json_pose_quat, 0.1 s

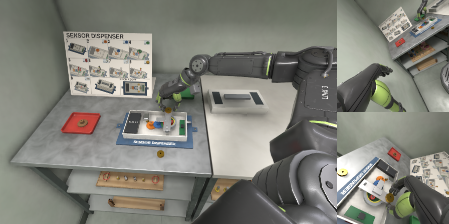R 477 -336 878, 1 0 -100, 68 73 0, 29, tips 15 25 124, 24 69 125, 6 69 125, -10 40 66, -22 39 60. L 267 414 1075, 0 0 -100, -85 53 0, 96, tips 15 12 123, 21 -106 124, 4 -106 125, -13 -107 122, -28 -104 102. Base. Head -36 45. Camera 86 -48 1343, 57 -41 -71, -59 -81 0
{"right": {"position": [0.477, -0.336, 0.878], "rotation": [0.003, 0.364, 0.931, 0.000], "gripper": 0.029, "thumb": [0.015, 0.025, 0.124], "index": [0.024, 0.069, 0.125], "middle": [0.006, 0.069, 0.125], "ring": [-0.010, 0.040, 0.066], "little": [-0.022, 0.039, 0.060]}, "left": {"position": [0.267, 0.414, 1.075], "rotation": [0.000, 0.487, -0.874, -0.001], "gripper": 0.096, "thumb": [0.015, 0.012, 0.123], "index": [0.021, -0.106, 0.124], "middle": [0.004, -0.106, 0.125], "ring": [-0.013, -0.107, 0.122], "little": [-0.028, -0.104, 0.102]}, "base": [0.000, 0.000, 0.000], "head": [-0.628, 0.788]}

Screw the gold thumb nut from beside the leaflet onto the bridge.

{"right": {"position": [0.478, -0.335, 0.878], "rotation": [0.007, 0.193, 0.981, -0.001], "little": [-0.021, 0.039, 0.059]}, "left": {"rotation": [0.001, 0.487, -0.874, 0.000]}, "head": [-0.625, 0.788]}
